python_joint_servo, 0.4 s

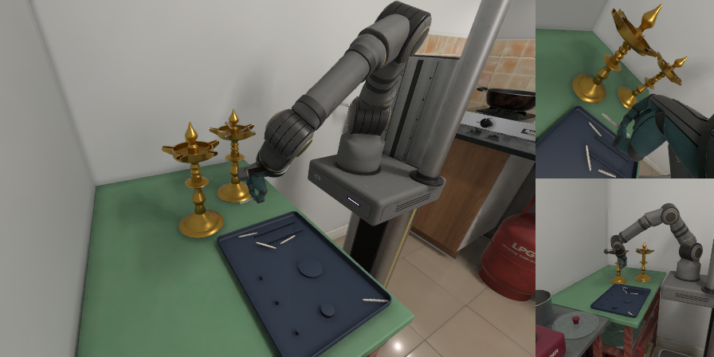R joints -52 34 -36 99 -15 68 121, 453 61 154, 0 0 -100, -8 -100 0, 0, tips 15 32 90, 16 44 92, 5 38 54. Torso joints 576. Base. Camera 664 483 467, -44 -76 -48, -88 48 4
arm.servo_j([-0.906, 0.600, -0.626, 1.729, -0.268, 1.189, 2.111])
arm.gripper.move(0.000)
arm.move_thumb(0.015, 0.032, 0.090)
arm.move_index(0.016, 0.044, 0.092)
arm.move_middle(0.005, 0.038, 0.054)
torso.move(0.576)
base.move(0.000, 0.000, 0.000)

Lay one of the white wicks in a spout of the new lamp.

arm.servo_j([-0.953, 0.171, -0.751, 1.960, -0.586, 1.151, 1.845])
arm.move_thumb(0.016, 0.036, 0.088)
arm.move_index(0.017, 0.041, 0.089)
